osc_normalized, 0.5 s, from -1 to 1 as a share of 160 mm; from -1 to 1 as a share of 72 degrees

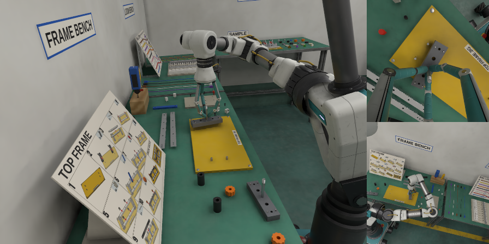R 461 -277 60, 0 0 -100, -31 95 0, 3, tips 0 -6 199, 8 5 199, -7 5 199. Base. Camera 444 651 510, 11 -88 -46, -99 -9 -7

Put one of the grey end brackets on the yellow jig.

[-0.065, -0.185, -0.002, 0.002, -0.004, -0.121, 1.00, 0.000, 0.000, 0.000, -0.003, 0.002, -0.006, 0.000, 0.000, 0.000, 0.000, 0.000, 0.000]
